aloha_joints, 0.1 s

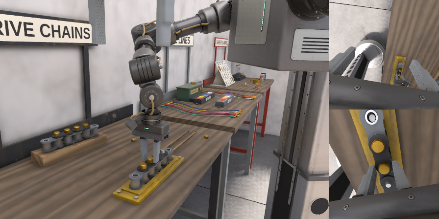R joints 74 -2 -111 87 -68 -15 122, 423 -4 79, 0 0 -100, 84 -55 0, 33. L joints 140 44 -136 109 -71 30 -164, 481 380 448, -1 0 -100, 77 -64 0, 110. Torso joints 931. Base. Camera 470 760 440, -11 -96 -25, -99 11 3
[2.439, 0.759, -2.380, 1.897, -1.248, 0.519, -2.869, 1.00, 1.296, -0.031, -1.944, 1.517, -1.195, -0.254, 2.132, 0.30, 0.931, 0.000, 0.000, 0.000]

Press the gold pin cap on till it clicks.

[2.440, 0.760, -2.380, 1.898, -1.248, 0.519, -2.869, 1.00, 1.312, -0.028, -1.931, 1.543, -1.214, -0.249, 2.153, 0.30, 0.932, 0.000, 0.000, 0.000]
